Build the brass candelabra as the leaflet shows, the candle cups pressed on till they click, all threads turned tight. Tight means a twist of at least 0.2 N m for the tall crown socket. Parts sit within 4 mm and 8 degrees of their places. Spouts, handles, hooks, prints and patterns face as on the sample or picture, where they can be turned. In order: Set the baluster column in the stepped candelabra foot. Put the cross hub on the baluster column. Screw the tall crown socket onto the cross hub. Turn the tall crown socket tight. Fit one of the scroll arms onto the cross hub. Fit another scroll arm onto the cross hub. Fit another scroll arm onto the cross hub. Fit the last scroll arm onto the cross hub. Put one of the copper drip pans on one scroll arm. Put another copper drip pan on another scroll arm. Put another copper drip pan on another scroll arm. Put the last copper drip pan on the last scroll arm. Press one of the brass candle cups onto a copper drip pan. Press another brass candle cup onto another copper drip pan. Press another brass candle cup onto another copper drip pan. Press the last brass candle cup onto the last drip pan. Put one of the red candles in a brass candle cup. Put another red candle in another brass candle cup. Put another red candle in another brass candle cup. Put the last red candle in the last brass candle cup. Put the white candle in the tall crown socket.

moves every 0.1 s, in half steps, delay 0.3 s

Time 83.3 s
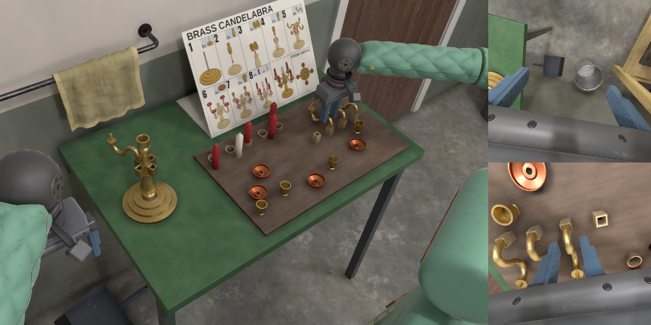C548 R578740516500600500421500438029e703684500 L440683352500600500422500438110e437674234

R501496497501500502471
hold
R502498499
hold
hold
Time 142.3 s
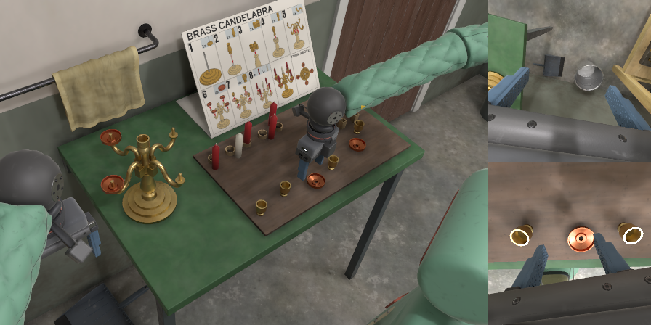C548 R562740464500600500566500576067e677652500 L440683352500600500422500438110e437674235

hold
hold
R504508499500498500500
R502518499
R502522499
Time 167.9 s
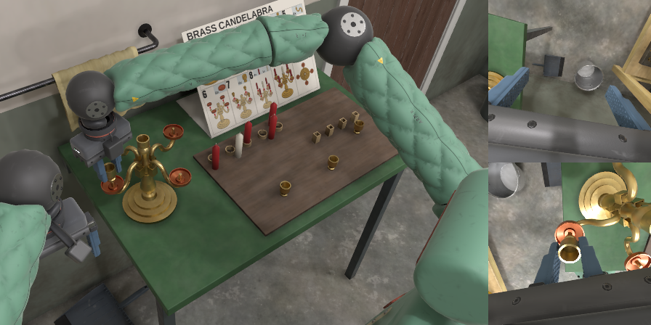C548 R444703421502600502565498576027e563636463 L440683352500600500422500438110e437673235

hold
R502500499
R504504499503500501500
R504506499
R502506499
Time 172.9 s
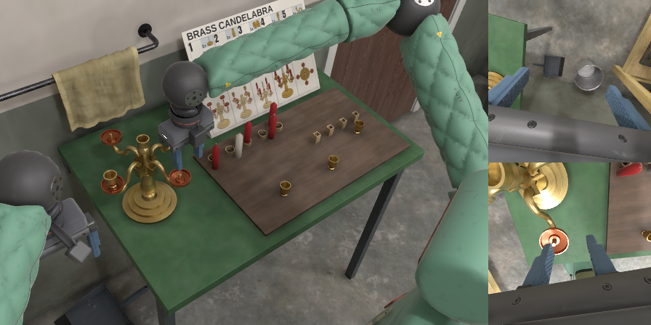C548 R487704435501600503572498570047e601629484 L440683351500600500422500438110e437673235

R596552529500508500500
R596552529498508501500
R592550530498506501500e576532527
R594552529497506499500e577532523
R593552527497506499500e577536523
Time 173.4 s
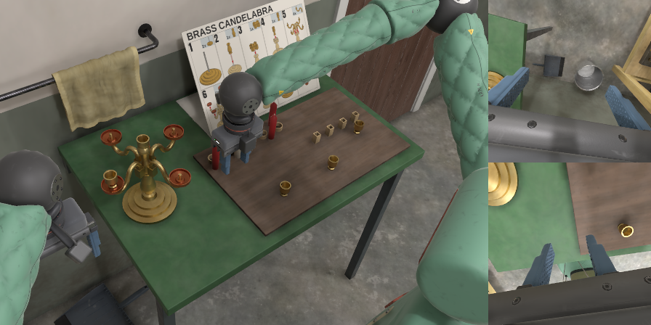C548 R513717443500600502576499565047e625634494 L440683352500600500422500438110e437674235

R589556527500506500500e574540522
R580558526500506500500e565542519
R553554517e535536515
R531546508500502500500
R513526501
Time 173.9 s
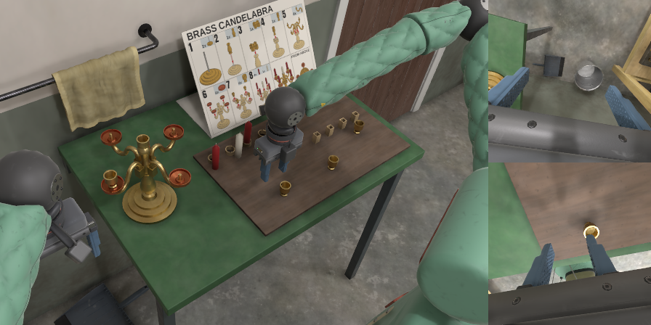C548 R537731451500600500580500560047e649642500 L440683352500600500422500438110e437674235

hold
hold
hold
R500512500
R500528500
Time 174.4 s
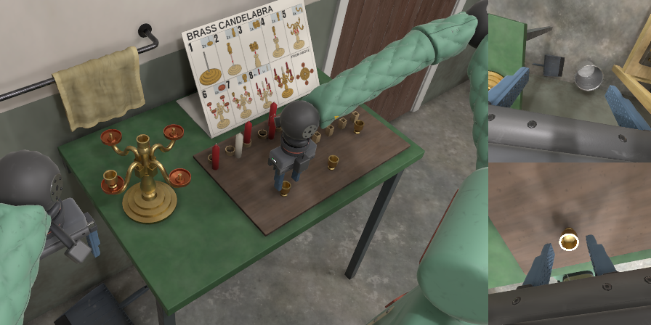C548 R545741454500600500581500559047e655648502 L440683352500600500422500438110e437674234

R500532500
R502528499
R502516499
hold
hold
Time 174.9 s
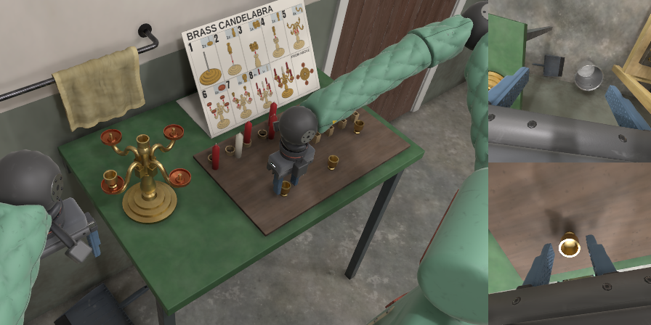C548 R544746454500600500581500559047e653650503 L440683352500600500422500438110e437674235

R504496499500500500469
hold
hold
hold
hold
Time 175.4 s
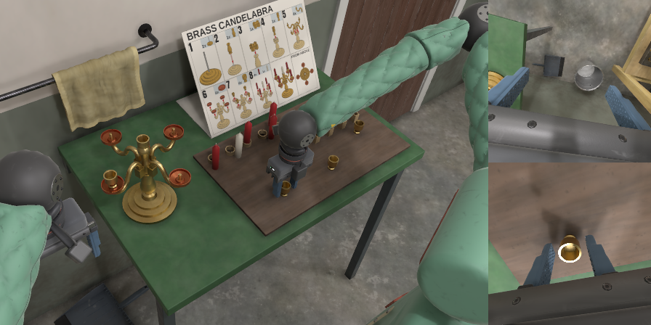C548 R544748454500600500581500559034e653651504 L440683352500600500422500438110e437674235

hold
R496474501e492486495
R487450500
R464434501
R439430501
R418432503
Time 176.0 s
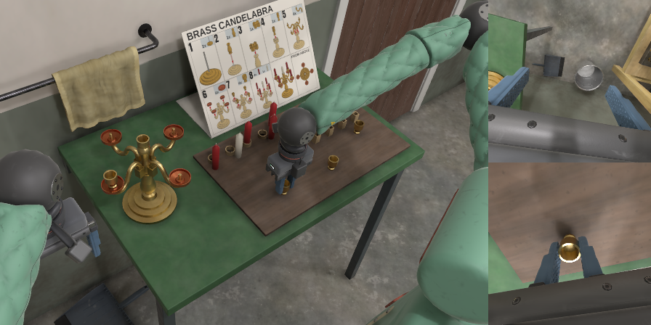C548 R543745454500600500581500559026e653650503 L440683352500600500422500438110e437674234

R412440503e417472484
R410442504500500500500
R408440504
R408440504500500500500
R412440503
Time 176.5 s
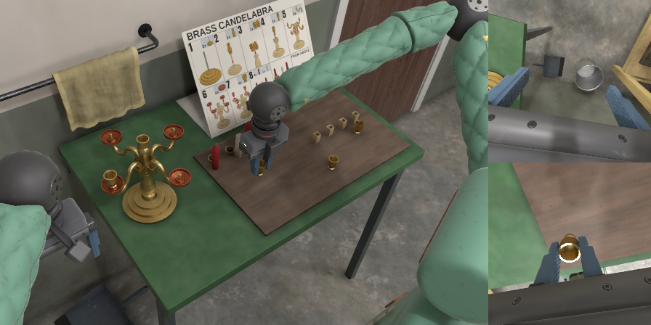C548 R524728454501600500581500559026e640642500 L440683352500600500422500438110e437674235

R409440502
R407440502e412486471
R409444502500502500500e412488469
R410444504e412494469
R405448503e407502466
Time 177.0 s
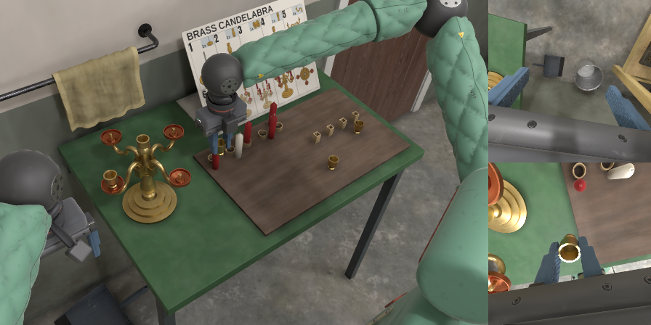C548 R499713455501600499581499559026e619636494 L440683352500600500422500438110e437674235

R403458504e404508465
R399466503498500501500e396514462
R395474505
R395486505
R395492505
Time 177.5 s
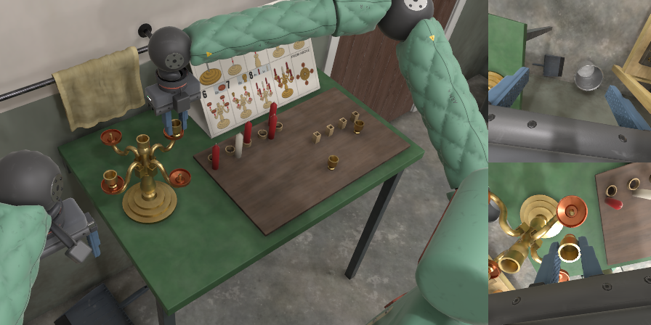C548 R472700456502600499581499558026e598634485 L440683352500600500422500438110e437674235

R399498503
R410504504
R437520502
R467530502
R489522504
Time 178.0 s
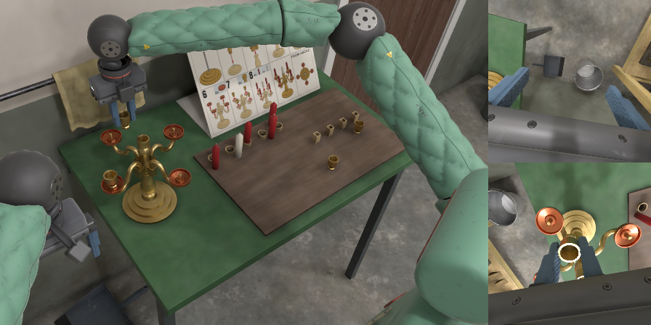C548 R444698457502600498581499558026e572639473 L440683352500600500422500438110e437673235

R501504502500500500500
hold
hold
hold
hold
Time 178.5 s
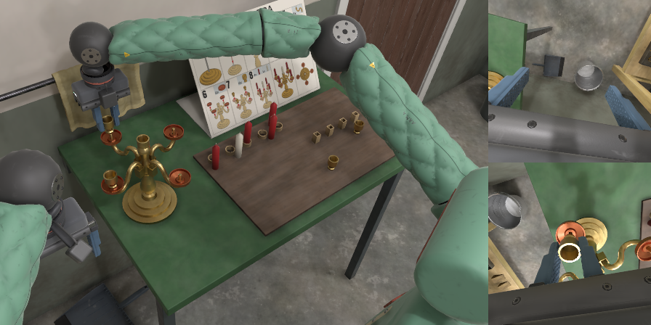C548 R436703458502600498581500558026e563645469 L440683352500600500422500438110e437673235

R503500501
R504502500
R504506500
R504508500
R504508500
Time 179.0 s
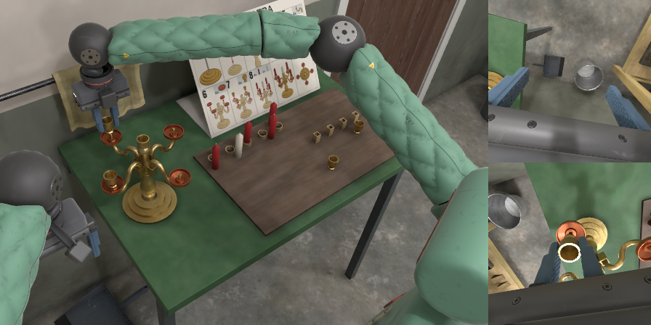C548 R436704457502600498581499558026e562645469 L440683352500600500422500438110e437673235

R504506499
R504508499
R502510499
R503508501
R503506501
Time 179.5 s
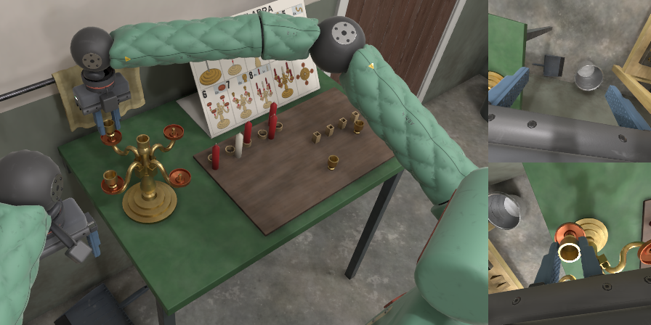C548 R436706457502600498581499558026e562646470 L440683352500600500422500438110e437673235

R503506501
R502506499
R502510499500500500500
R502514499
R503518501
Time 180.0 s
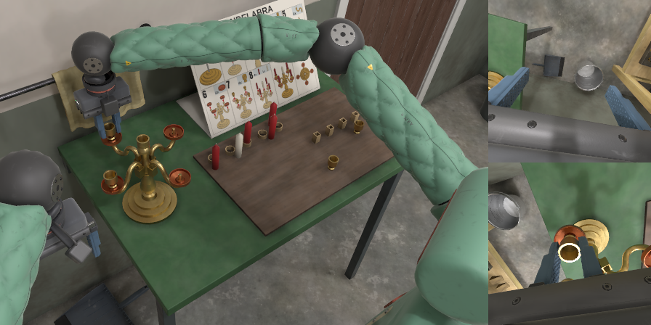C548 R436709458502600498581499558026e562647470 L440683352500600500422500438110e437673235

R503520501
R502524499499500498500
R502528499
R502532499
R502536499
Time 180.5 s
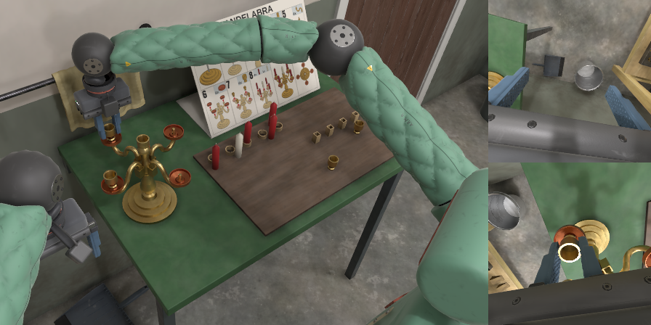C548 R436709458502600497581500558026e562648470 L440683351500600500422500438110e437673235

R502540499499498498500
R503498501500500500500
R504496499500500500500
hold
L506494498
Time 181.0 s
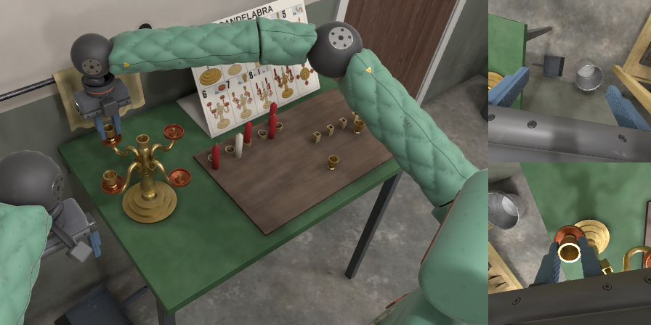C548 R436710458504600497581499558027e561649470 L440683351500600500422500438110e437673235

hold
hold
R504502499500500500510
R504500499499500498513
hold
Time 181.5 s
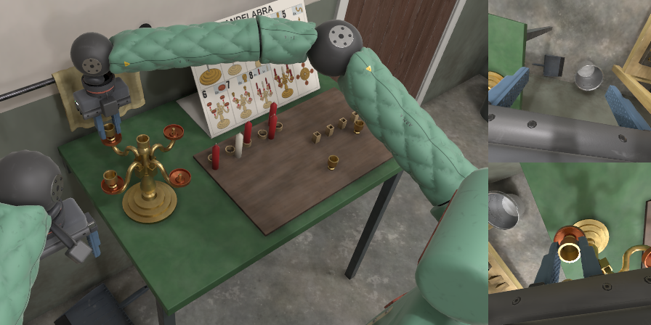C548 R436709458503600497581499558026e561648470 L440683352500600500422500438110e437673235

R504492499
R506470498
R510448498
R524436502
R545442507501500502500
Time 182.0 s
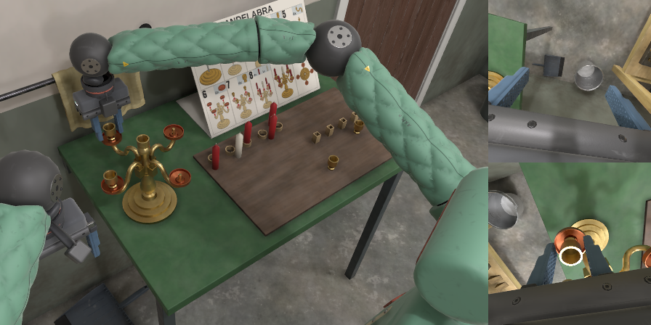C548 R436709458504600497581498558039e561648470 L440683352500600500422500438110e437673235

R575470513
R598496517
R609514517500500500500
R610518515500500500507e584492548
R609520513500500500500
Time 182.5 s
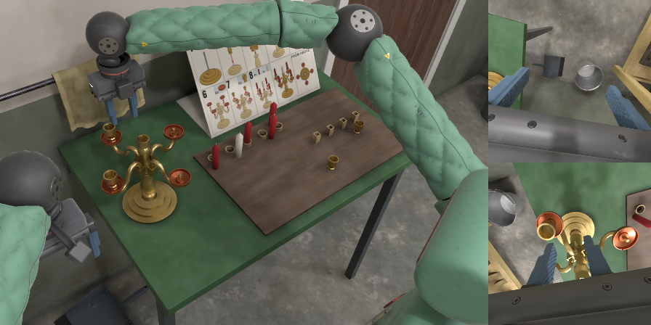C548 R445697459503600498581499558039e571641474 L440683351500600500422500438110e437673235

R607520514
R611522517500500500500
R611524517
R608526516500500500500e585508533
R608530516
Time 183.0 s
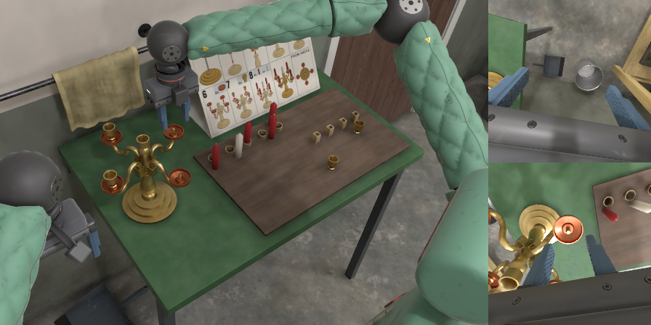C548 R477703463503600498581499558046e597637487 L440683351500600500422500438110e437674234

R606530514500500500500
R608532516
R606528514500500500500
R606530516e587520517
R606532516e590520514
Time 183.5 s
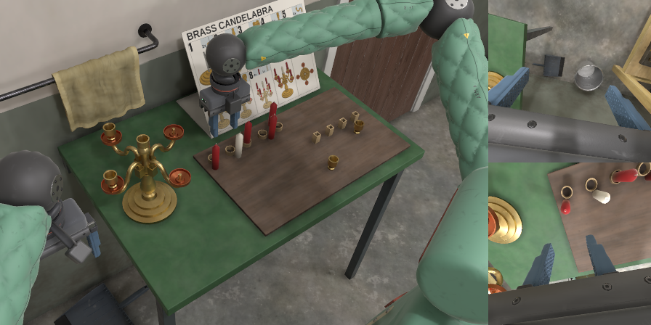C548 R503711468502600499581499558046e625639497 L440683352500600500422500438110e437674234

R608532516500500500500
R606530514
R606530516502500499500
R606530516e596534501
R606532514500500500500e599536496
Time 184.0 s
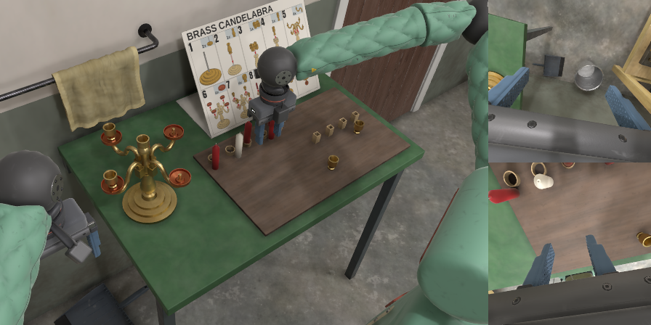C548 R531720472501600499581500558046e652645501 L440683352500600500422500438110e437674234

R606532514e602542492
R604532515500500500500e600548489
R601536514e599552485
R592542513e590554484
R563542509502500499500e559544491
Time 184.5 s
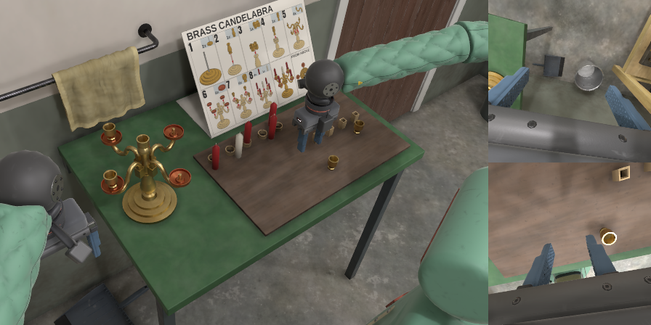C548 R559729476501600499581500558046e681655501 L440683352500600500422500438110e437674234

R536542504e525530499
R513526501500500500500e505514502
hold
hold
R504496499
